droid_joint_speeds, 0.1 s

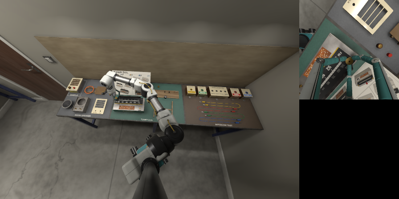R joints 82 15 -80 51 -101 91 -115, 674 -39 117, 0 0 -100, 87 -49 0, 18, tips 0 -15 198, 15 8 199, -13 8 199. Torso joints 435. Base. Head -35 62. Camera 37 -42 1079, 38 -26 -89, -57 -82 0

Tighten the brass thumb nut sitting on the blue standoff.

[-0.12, 0.00, 0.27, 0.01, -0.21, 0.09, 2.16, 0.98, 0.000, 0.000, 0.000, 0.000, 0.000, 0.000, 0.000, 0.000, 0.000, 0.003, 0.000, 0.000, 0.00, 0.00, 0.00]
